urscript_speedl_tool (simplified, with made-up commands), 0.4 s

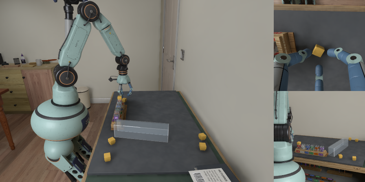R -98 460 1138, 1 100 1, 48 -1 88, 40, tips 0 -28 147, 25 14 147, -24 14 146. Base. Camera 529, -1 36 93, 100 2 0

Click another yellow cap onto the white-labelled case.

speedl(in_tool([-0.002, -0.001, 0.009, 0.00, 0.00, -0.04]), a=5)
rq_move(182)
set_thumb([0.000, 0.000, 0.000])
set_index([0.000, 0.000, 0.000])
set_middle([0.000, 0.000, 0.000])
set_base([0.000, 0.000, 0.000])
